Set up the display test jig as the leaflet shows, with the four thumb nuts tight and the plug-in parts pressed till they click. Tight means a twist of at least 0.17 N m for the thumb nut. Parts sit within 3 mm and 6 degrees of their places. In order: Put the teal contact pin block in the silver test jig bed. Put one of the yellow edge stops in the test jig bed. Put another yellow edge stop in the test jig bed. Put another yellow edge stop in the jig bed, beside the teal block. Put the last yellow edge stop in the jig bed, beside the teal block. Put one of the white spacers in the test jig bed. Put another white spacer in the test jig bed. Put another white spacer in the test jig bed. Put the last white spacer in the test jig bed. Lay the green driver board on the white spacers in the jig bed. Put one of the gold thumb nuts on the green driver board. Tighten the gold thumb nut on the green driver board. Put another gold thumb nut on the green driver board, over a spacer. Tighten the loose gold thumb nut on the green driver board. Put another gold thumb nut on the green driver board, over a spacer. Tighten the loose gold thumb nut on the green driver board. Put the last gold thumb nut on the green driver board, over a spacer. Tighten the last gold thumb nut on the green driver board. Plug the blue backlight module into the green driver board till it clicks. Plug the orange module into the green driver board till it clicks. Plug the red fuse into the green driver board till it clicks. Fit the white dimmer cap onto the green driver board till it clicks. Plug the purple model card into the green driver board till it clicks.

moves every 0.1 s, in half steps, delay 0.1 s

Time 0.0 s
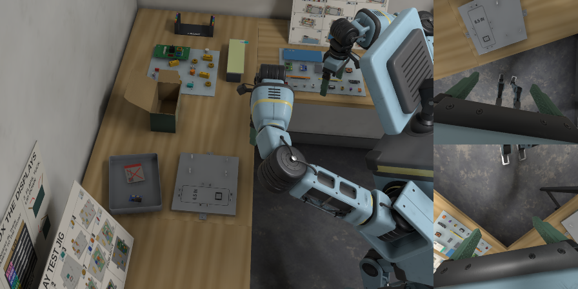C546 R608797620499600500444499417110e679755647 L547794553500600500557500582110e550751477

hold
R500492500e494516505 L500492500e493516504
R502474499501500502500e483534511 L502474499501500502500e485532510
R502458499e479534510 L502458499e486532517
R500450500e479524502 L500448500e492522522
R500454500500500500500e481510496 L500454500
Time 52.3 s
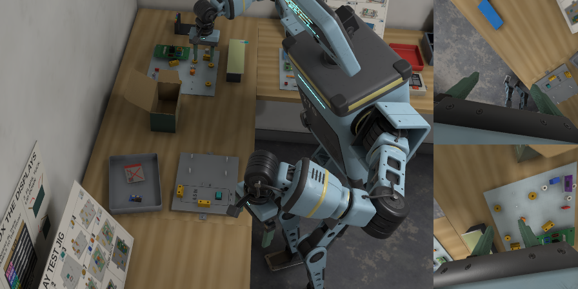C546 R497830698500600499401500513052e568763726 L534787458500600500446500584110e608754449

R511500606502502499500e537494503
R511500606e534500503
R510510602501502502500
R509532592
R508556574500502500500
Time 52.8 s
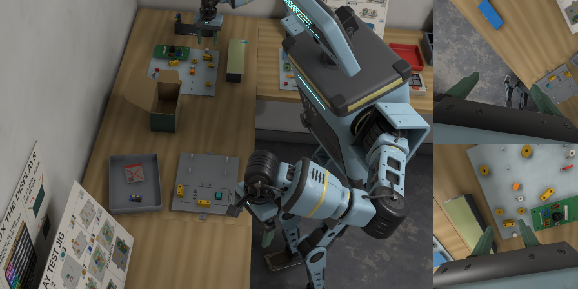C546 R500833725500600500401500514052e575762727 L534786458500600500446500584110e607754449

R505570546
R502570521
R502556506e487514500
R500538500
R499518498
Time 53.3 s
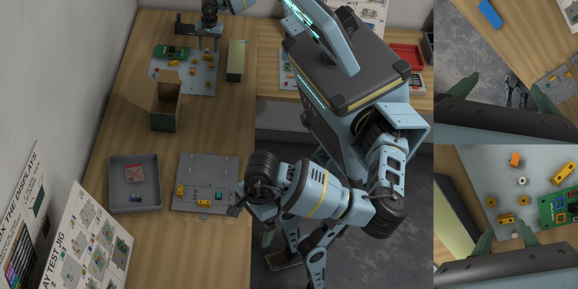C546 R500849732500600499401500515052e571765727 L534787458500600500446500584110e608754449

hold
hold
R502518499
R502536496501502502500
R500540497
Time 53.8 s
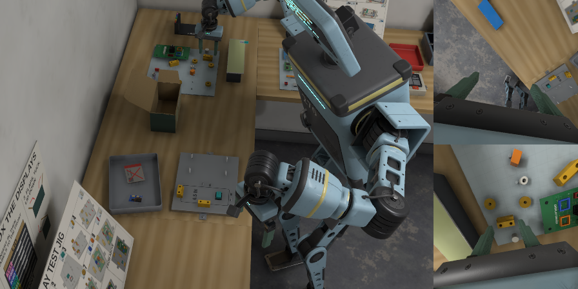C546 R501853731499600500401499515052e570765727 L534787458500600500446500584110e608754449

R499532498
R500518500
hold
hold
R500498500498500501460
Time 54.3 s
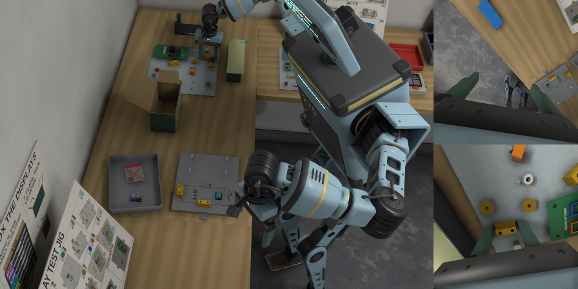C546 R501857731499600500401499516052e568766726 L534787458500600500446500584110e608754449

R500500500500500500460
R500500500500500500460
R500500500500500500490
R500500500500500500490
R500500500500500500490
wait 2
R499476498
R500452494
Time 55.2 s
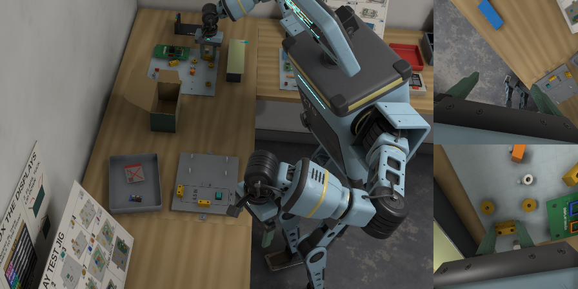C546 R501857731499600500401499515039e569765726 L534787458500600500446500584110e607754449

R501432476e525492502
R496428451500498500500e523496502
R491444424
R491470403499498498500
R492490391
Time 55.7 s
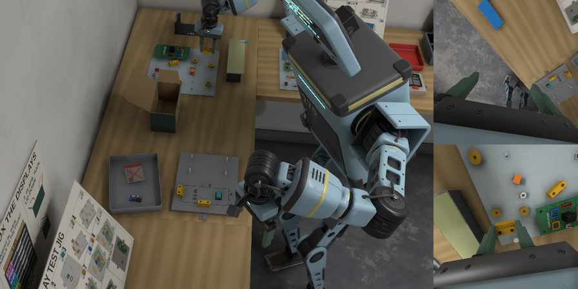C546 R500841718498600500401498515039e572763727 L534786458500600500446500584110e608754449

R491496390500498500500
R491500390500498500500e459514495
R492500389e452518493
R491500390500498500500e444518490
R491500390
